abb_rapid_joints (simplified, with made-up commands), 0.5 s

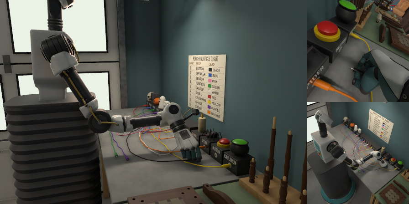R joints 24 7 72 -31 -80 95, 530 -394 -3, 24 0 -97, 0 -100 0, 1, tips 19 35 106, 20 56 108, 7 45 62, -10 43 56, -22 42 51. Torso joints 327. Base. Camera 117 -1198 419, 28 94 -19, 96 -29 -2
MoveAbsJ [23.7,7.2,71.9,-30.7,-79.8,95.1], v10, fine, tool0;
g_MoveTo 0.6;
Set_thumb [18.7,35.2,106.0];
Set_index [19.6,56.1,108.0];
Set_middle [6.6,45.4,62.3];
Set_ring [-10.1,42.9,55.9];
Set_little [-21.8,41.8,51.0];
Set_torso [327.0];
Set_base [0.0,0.0,0.0];

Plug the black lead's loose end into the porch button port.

MoveAbsJ [23.6,7.2,71.7,-30.6,-79.6,95.1], v10, fine, tool0;
g_MoveTo 14.0;
Set_thumb [17.6,26.6,106.1];
Set_index [16.7,65.5,107.9];
Set_middle [6.6,44.4,68.3];
Set_ring [-10.1,41.9,59.9];
Set_little [-20.8,38.8,54.0];
